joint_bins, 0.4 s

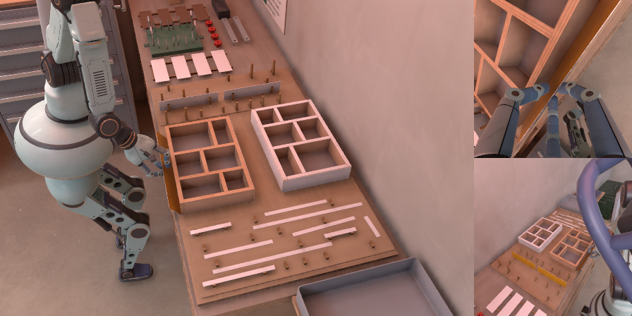R joints 70 23 142 93 36 22, 211 -288 53, 52 -1 -85, -85 1 -52, 15, tips 0 -15 147, 13 8 147, -13 8 146. Torso joints 274. Base. Camera 206 -1271 1079, 17 68 -72, 97 -25 0

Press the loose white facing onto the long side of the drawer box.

132 123 129 125 138 130 27 128 128 128 128 128 128 128 128 128 128 128 128 128
